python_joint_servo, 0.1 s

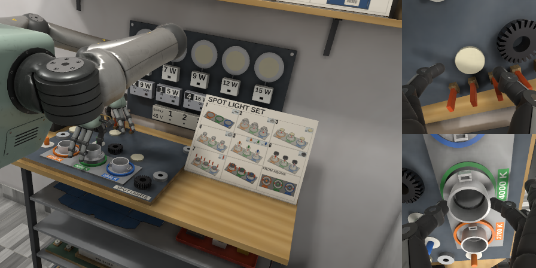R joints 103 11 -110 111 -70 5 12, 421 -5 77, 1 -1 -100, -100 4 -1, 52, tips 0 -36 145, 23 79 145, 0 34 146, -23 79 145. L joints 96 2 -117 51 -71 21 27, 658 64 60, 0 -1 -100, 41 91 -1, 66, tips 0 42 145, 23 -103 129, 0 -41 147, -23 -103 129. Torso joints 703. Base. Camera -389 -651 626, 87 27 -41, 35 -93 13
right.servo_j([1.796, 0.184, -1.919, 1.943, -1.214, 0.087, 0.203])
right.gripper.move(0.052)
right.move_thumb(0.000, -0.036, 0.145)
right.move_index(0.023, 0.079, 0.145)
right.move_middle(0.000, 0.034, 0.146)
right.move_ring(-0.023, 0.079, 0.145)
left.servo_j([1.671, 0.036, -2.045, 0.898, -1.241, 0.374, 0.476])
left.gripper.move(0.066)
left.move_thumb(0.000, 0.042, 0.145)
left.move_index(0.023, -0.103, 0.129)
left.move_middle(0.000, -0.041, 0.147)
left.move_ring(-0.023, -0.103, 0.129)
torso.move(0.703)
base.move(0.000, 0.000, 0.000)

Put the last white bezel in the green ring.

right.servo_j([1.800, 0.182, -1.928, 1.946, -1.203, 0.089, 0.206])
right.gripper.move(0.037)
right.move_thumb(0.000, -0.023, 0.142)
right.move_index(0.023, 0.078, 0.145)
right.move_middle(0.000, 0.013, 0.141)
right.move_ring(-0.023, 0.078, 0.145)
left.servo_j([1.674, 0.037, -2.043, 0.902, -1.243, 0.374, 0.477])
left.move_thumb(0.000, 0.043, 0.145)
torso.move(0.702)
